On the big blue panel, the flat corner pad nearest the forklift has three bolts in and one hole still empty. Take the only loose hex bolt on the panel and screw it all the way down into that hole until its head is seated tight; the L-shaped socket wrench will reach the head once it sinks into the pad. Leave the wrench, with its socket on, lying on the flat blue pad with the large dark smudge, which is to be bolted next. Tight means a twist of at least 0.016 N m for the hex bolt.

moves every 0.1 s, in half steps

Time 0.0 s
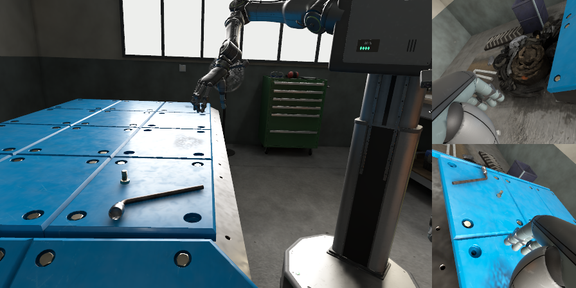C517 R498549539500600500432500427114t518487647i525624648m505625649r485625645l467623622e528445627 L584549337500600500568500573114t518513647i525376648m505376649r485375645l467377622e663540394

R503496503 L502498501
Lm500502500
Li498500500m500523498r500513501l500503501
Li495500500m500552482r500549492l502526508
Li494500499m502563454r502569465l507563495
Lm503545450r503558437l509571462
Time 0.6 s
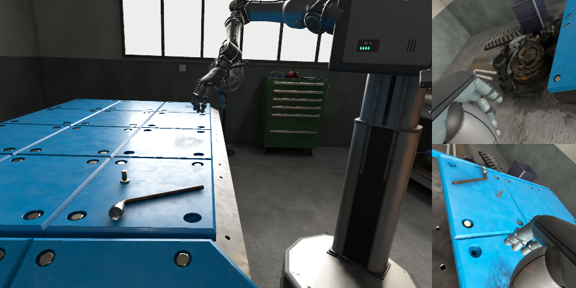C517 R498549539501600500432500427114t518487647i525624648m505625649r485625645l467623622e528445627 L584549337500600500568500573087t518513647i520377648m506439616r486439622l471427626e663540394

Li498499500m502519465r503527449l506545446
Ll501512458
Li499500500m500501492l500500484
Lr500500497l501500496
Rm500498500 Lm500500496l501500498
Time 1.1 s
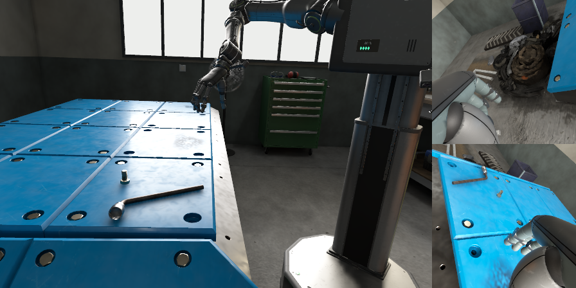C517 R498549539501600500432500427114t518487647i525624648m505625649r485625645l467623622e528445627 L584549337500600500568500573083t518513647i518376648m507448589r488453582l475455574e663540394

Ri497500500m500477498r500488501l500497501 Lr500500497
Ri495500500m500448482r500451492l502474508 Ll500500498
Ri494500499m502436454r502430465l507437495 Lr500499498l500499499
Rm503455450r503442437l509429462 Ll500499499
Ri498502499m502482465r503474445l506455446 Ll500499499
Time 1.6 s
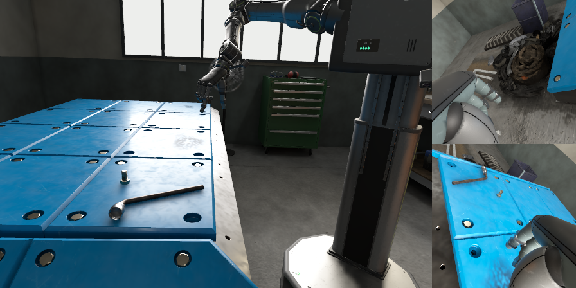C517 R498549539501600500432500427083t518487647i519620649m506556607r487552608l473558616e528445627 L584549337500600500568500573083t518513647i518376648m507448588r488452579l475454572e663540394

Rm501496486l501488458
Rm500498492l500500484
Ri499500500m500500494r500500498l500501493 Li500502501
R495492490501500502500t500503501i500496500m500500496l501501496 L492492506499504502500t500496501i500509502
R484486475503502505500t500507501i500493500 L474484517500508506500t500493501i500513501
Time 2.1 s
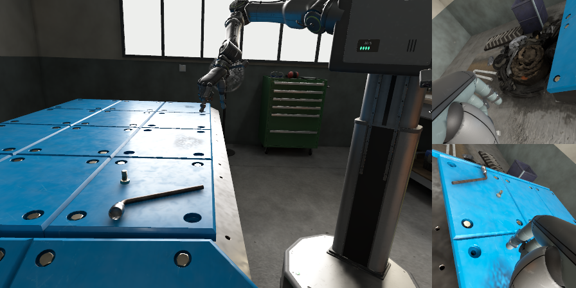C517 R497549538500600500432500427078t518489647i518617649m507552588r488548579l475546571e528446627 L583549337500600500569500573077t518511648i518382649m507448588r488452579l474453571e663540394

R475482457505502506500t500510501i500491500 L456474529501514511500t500490501i500513501
R468480447507502506500t500511500i500490500 L441468537502516513500t500490500i500510500
R465480440507502506500t500510500i500490500 L436466540502520515500t500490500i500510500
R463478435508504507500t500510500i500489498 L432464541502520515500t500490500i500510495
R460478430508504509500t500510500i500490492 L429462542501522517500t500490499i500510489
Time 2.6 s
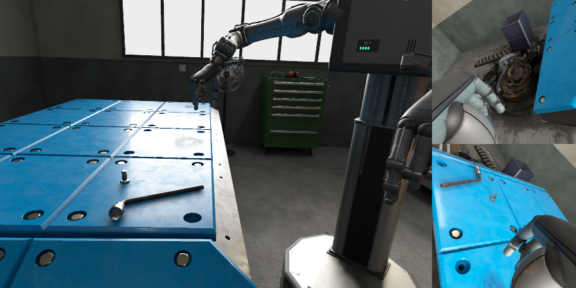C517 R489545527496600505430501428052t518506648i518600648m507552588r488548578l475546571e529474627 L569542345490600502577506563051t518494648i518402646m507448588r488452579l474453571e656538396

R457476425508504509500t500510495i500490486 L425460545501522517500t500490495i501509484
R453474418508504509500t500511488i501491483 L419458549501524519500t500489488i502509485
R448472412510504509500t500510484i501491489 L412452552501526519500t501489483i502509491
R445472409512504510500t501507486i502491495 L407450554502528521500t501492485i501504497
R444470407511504512500t501507491i501496499 L405448556502528521500t500494492i500504500
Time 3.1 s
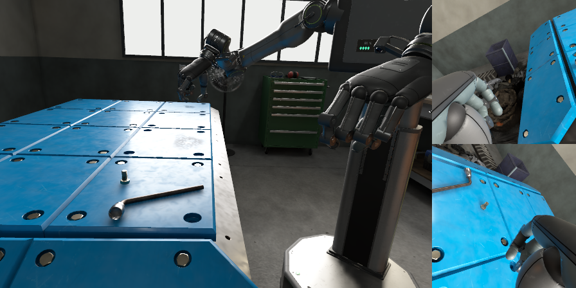C517 R478541511491599511428501430030t519521632i520585630m507552588r488548578l475546571e522506604 L552534354479598505586516549029t519478631i520415629m507448588r488452579l474453571e645535398

R442470404511504512500t501508496i500497500 L404450558502528521500
R442470404511506512500t500506499i500499499 L404448559502528521500t500497499i500502500
R442470404511506512500t500504501i501492497m500500498r500500498l500500498 L404448558502528521500
R442470406513506512500t500496500i500498500m500500501r500500501l500501500 L404448558502530523500t501497500
R442470406513504514500t500499499i500499501m500500501r500500501l500500501 L402448557502530523500t500499500i500502500
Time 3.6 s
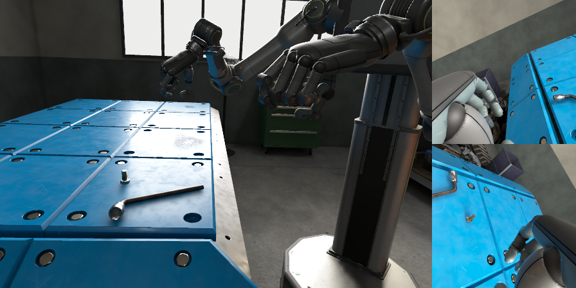C517 R464534488484596521426502433021t519527629i520579629m507552588r488548578l474547570e515524568 L528522368466593513591530529023t520473628i520417630m507448588r488452579l474453571e633528401

R442470406513504514500t501503499l500500501 L402450557502530523500t500496499i500505498m500500498r500500498l501500498
R440470405511506514500 L402448557502528521500t500499500i500500499m500499500r501500500l501500500
R440470405511506514500t500502499i500497499 L402448557502528521500i500498500m500500501r500500501
R440470405511506512500t501509497i502490496m500500497r500501497l501500497 L402448557504528522500r500500501l500500501
R439472407511504514500t500501500i500501500m500501500r500500499l501500500 L402448557502528523500
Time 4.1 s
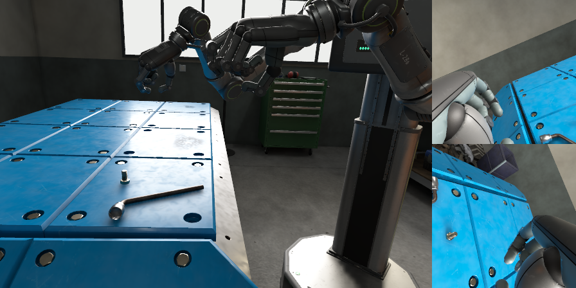C517 R452529470478593529423502436014t520532627i521577628m507552588r488548578l474547570e514525535 L507513380457588522590542511021t520472628i520417629m507448589r488452579l475453571e621516402

R439472407511504514500i499503501m500500501r500500501 L402448557502528523500
R439472409511506514500 L402448557502528523500
R445474417511506514500r500500501 L410452551502526521500
R450476427509504513500 L420458546503522520500
R459480440507502510500 L434464539502518515500
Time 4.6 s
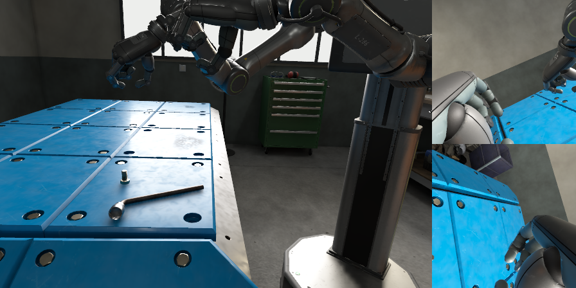C517 R438523449473589538421502439016t520532628i520579629m507552589r488548579l475546571e514516509 L484502392449579534582556493021t520472628i520417629m507448589r488452579l475454571e608498403

R466482451505502510500 L444468534500516513500
R474486467 L461474526501512511500
R486494483
hold
R499498502
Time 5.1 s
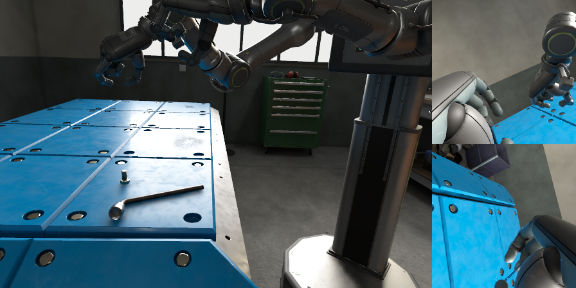C517 R434521443470587540420500439016t520532628i520579629m507552589r488548579l475546571e514510501 L477498396447576538579561488021t520472628i520417629m507448589r488452579l475454571e602483403

hold
hold
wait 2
R503496503
R505496504
hold
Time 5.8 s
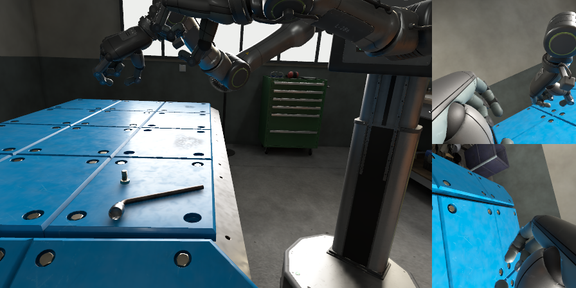C517 R434521444470587539420500439016t520532628i520579629m507552589r488548579l475546571e514511501 L477498396447576538579561488021t520472628i520417629m507448589r488452579l475454571e602483403

hold
R504496501
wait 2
R504498501 L508498502
R504504501e500502492 L508504502e494490500
R504514501e500514492 L508514502e496502501
R504528501e500526492 L507528504e496518499
R502540501e500538492 L508540502e496530501
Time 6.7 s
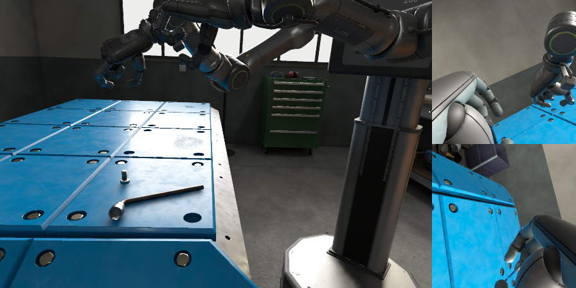C517 R434523444470587539420500439016t520532628i520579629m507552589r488548579l475546571e514513501 L477500396447576538579561488021t520472628i520417629m507448589r488452579l475454571e602486403

R502552499e502548492 L508552502e496536501
R502562501e504554493 L508562502e496542501
R504562501e504556495 L508562502e496542501
R504556501e502554494 L507556504e496542501
R504552501e502552492 L509552505e496542501
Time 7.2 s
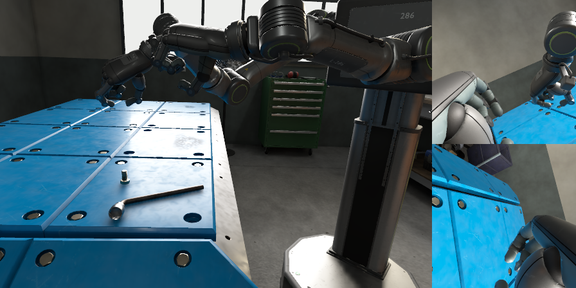C517 R434535444470587540420500440016t520532628i520579629m507552589r488548579l475546571e515525502 L477512396447576538579561488021t520472628i520417629m507448589r488452579l475454571e602497404

R504548499e500548492 L509548505e496540499
R504550501e502548492 L510550503e496540499
R504548501e500546492 L508548502e496538499
R504548501e500548494 L508548502e496538499
R504546501e500546492 L508546502e496538499
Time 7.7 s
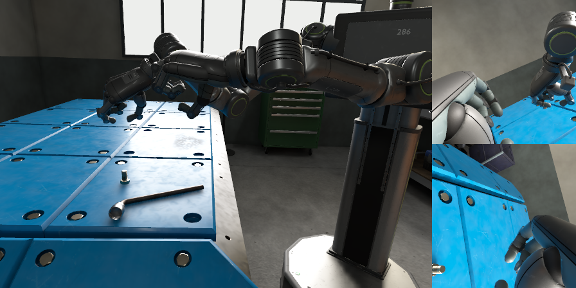C517 R434548444470587540420500439016t520532628i520579629m507552589r488548579l475546571e515537502 L477525396447576538579561488021t520472628i520417629m507448589r488452579l475454571e602509404

R504548501e500546492 L508548502e496538499
R502546501e500546492 L508546502e496538499
R502550501e500550492 L507550504e496540501
R502550501e500550492 L507548504e496542499
R504552501e502552494 L507552504e496542499
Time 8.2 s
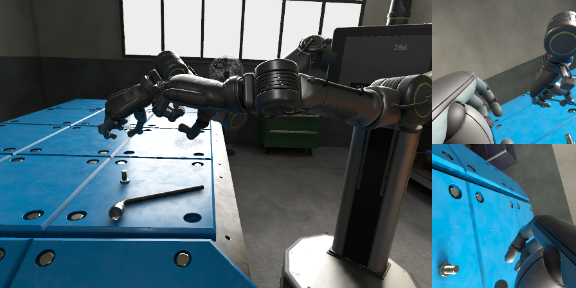C517 R434559444470587540420500439016t520532628i520579629m507552589r488548579l475546571e514548502 L477536396447576538579561488021t520472628i520417629m507448589r488452579l475454571e602520404

R504550501e502550494 L508550502e496542499
R504548501e500550494 L508550502e496540499
R504552501e502550492 L508550502e496542499
R502548501e500548492 L508548502e496540499
R502544501e500546492 L508544502e496540499
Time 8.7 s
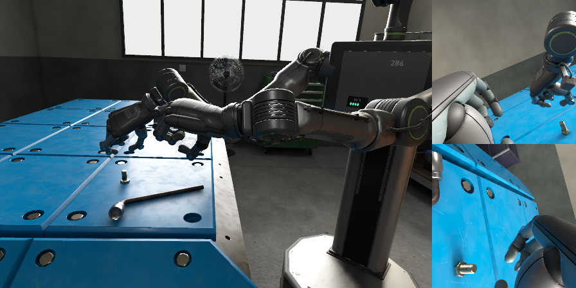C517 R434571444470587540420500439016t520532628i520579629m507552589r488548579l475546571e514559502 L477548396447576538579561488021t520472628i520417629m507448589r488452579l475454571e602531404

R502534501e498540491 L507534504e496536499
R504522501e498528491 L507522504e496522499
hold
L508500502
hold
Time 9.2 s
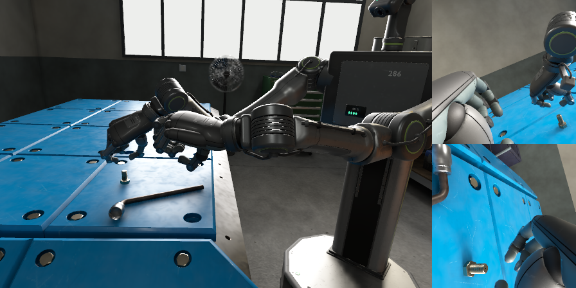C517 R434576444470587539420500439016t520532628i520579629m507552589r488548579l475546571e514565501 L477553396447576538579561488021t520472628i520417629m507448589r488452579l475454571e602538403

hold
hold
R502512499
R503524497502502501500
R506536495
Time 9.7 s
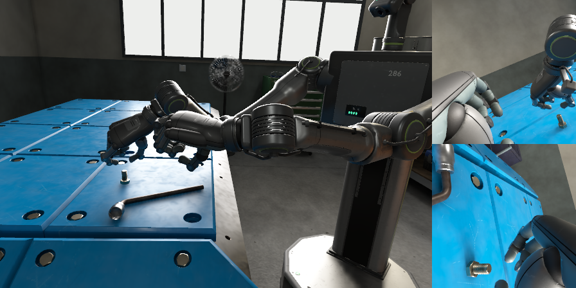C517 R434578444470587540420500440016t520532628i520579629m507552589r488548579l475546571e514566501 L477553396447576538579561488021t520472628i520417629m507448589r488452579l475454571e602538403

R504540495
R504540495
R503536497
R504530499
R504522501
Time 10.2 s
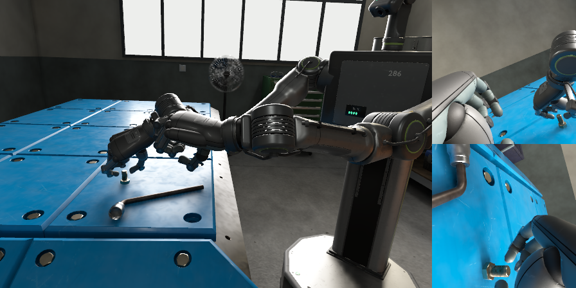C517 R434586443470586540420500440016t520532628i520579629m507552589r488548579l475546571e517569501 L477553396447576537579561488021t520472628i520417629m507448589r488452579l475454571e602538403

R504514501
hold
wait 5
R502496499
hold
hold
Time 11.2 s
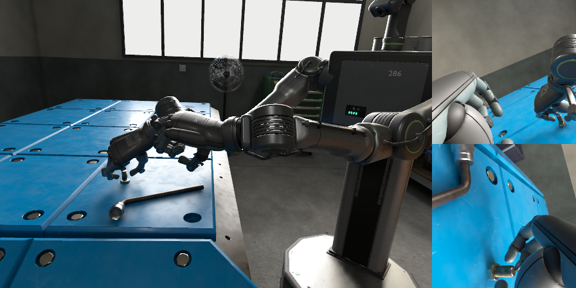C517 R434588443470586540420500440016t520532628i520579629m507552589r488548579l475546571e518570501 L477553396447576538579561488021t520472628i520417629m507448589r488452579l475454571e602538403

R504496501
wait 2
Rt500503500i500497500
Rt500505500i500496500
Ri500495500
Ri500495500
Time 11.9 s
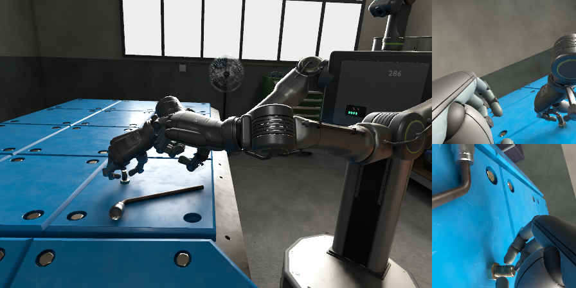C517 R434588443470586540420500440010t520536628i521575629m507552589r488548579l475546571e518571501 L477553396447576538579561488021t520472628i520417629m507448589r488452579l475454571e602538403

Rt500502500i500495500
Ri500495500
Rt501502500i501495500
Rt501503500i501495500
Rt500503500i500495500
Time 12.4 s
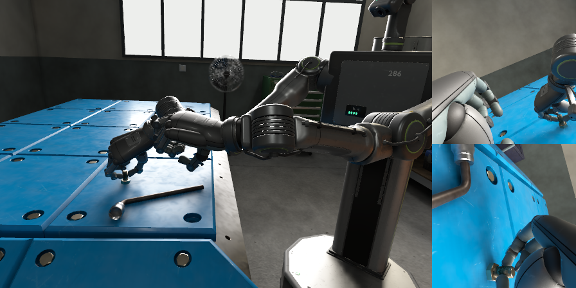C517 R434588443470586540420500440004t521539628i522569630m507552589r488548579l475546571e518571501 L477553396447576538579561488021t520472628i520417629m507448589r488452579l475454571e602538403

Rt500500499i500499499
Rt500503497i500497497m500500497r500500497l500500498
Rt501506496i501494496m500500496r500500496l500500497
Rt501507497l501500497
Rt500507498i501493497m500500496r500500496l501501497
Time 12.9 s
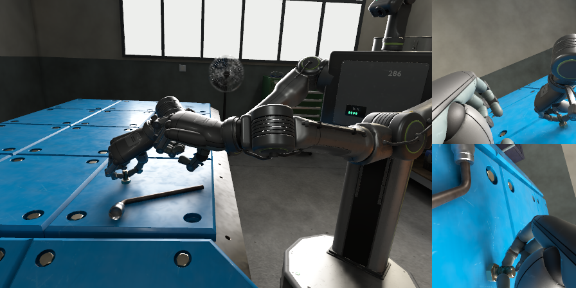C517 R434588443470586540420500440002t521539627i522568629m508552585r488548575l475547568e518571501 L477553396447576538579561488021t520472628i520417629m507448589r488452579l475454571e602538403

Rm500500496l501501497
Ri501493497m500500496r500500497l501501497
Rt501507497m500500496r500501497l500500497
Rm500500496r500501497l500500497
R502488501 L507498506499500502500
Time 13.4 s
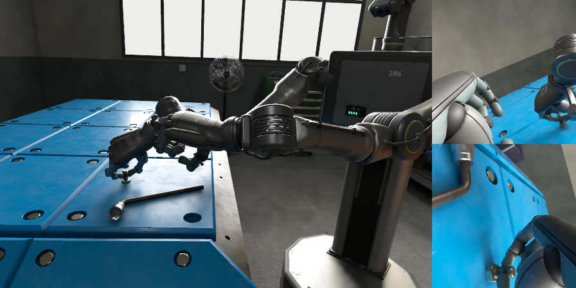C517 R434588443470586540420500440002t520540627i522568629m508552578r489548571l475548564e518571501 L477553396447576538579561488021t520472628i520417629m507448589r488452579l475454571e602538403

R502474501m500501497r499501497l500501498 L506500514498502506500
R507456496495500496500 L506504523497504510500
R517446486487504488500 L505508533498506514500
R528446475473508478500m500501499r500502498l500501499 L504510537497506516500
R541456460458514465500 L503510540499506518500
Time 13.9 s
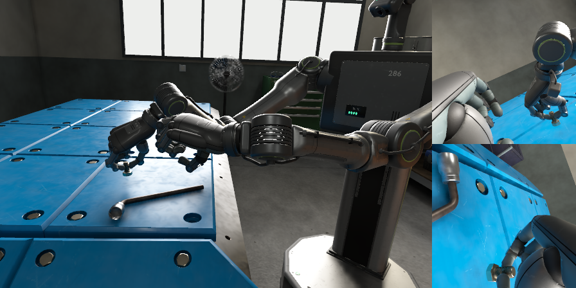C517 R437580440478592532418501442003t520540627i522568629m508553575r488550567l474549561e515566501 L476554401442572538573567484021t520472628i520417629m507448589r488452579l475454571e602543406

R549472454451518454500 L503510534497506516500
R556486452449522448500 L504508528498504514500
R560496453450524444500 L505504520
R563502454450526442500 L505500512501502504500
R565506456453528440500
